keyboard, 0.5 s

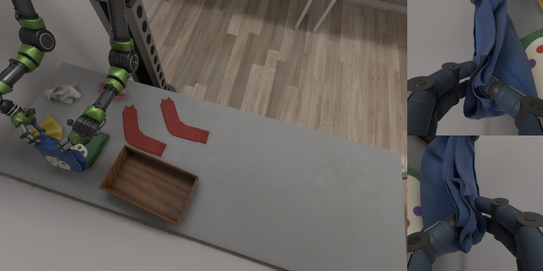R -751 831 274, 52 40 -76, -16 -83 -54, 1, tips 0 -11 147, 12 7 147, -12 9 147. L -627 831 238, -84 40 -37, 16 83 54, 0, tips 0 9 146, 12 -7 147, -12 -6 147. Base. Camera 1835, 1 94 34, 100 -1 0

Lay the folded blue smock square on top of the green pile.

R> d9 f14 w29 x1 L> d9 f14 w29
